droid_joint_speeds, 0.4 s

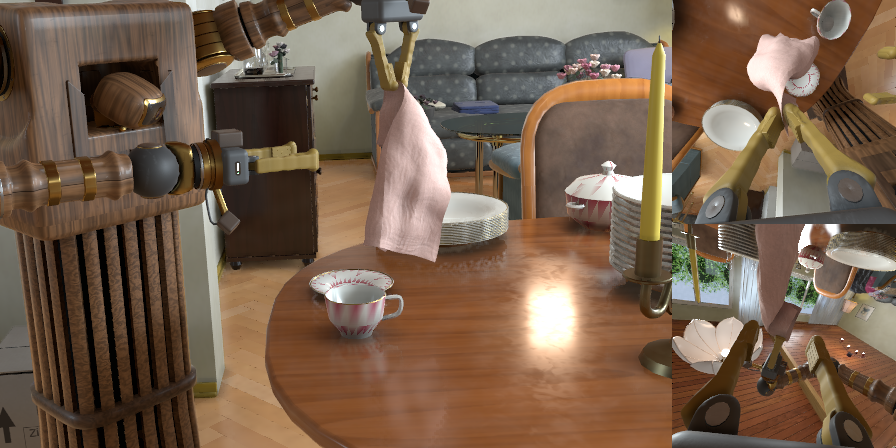R joints 64 36 95 113 -22 6 88, 455 76 240, 34 94 -2, -94 34 0, 60. L joints 115 42 82 89 -73 -99 39, 499 242 332, 0 0 -100, -14 -99 0, 2. Torso joints 398. Camera 1317 -727 450, -68 69 -26, 72 69 -4

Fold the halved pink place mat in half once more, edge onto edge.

[-0.07, -0.45, -0.09, 0.14, 0.02, 1.07, -0.20, 0.40, 0.02, -0.02, -0.04, -0.01, 0.02, 0.02, 0.23, 1.00, 0.000]
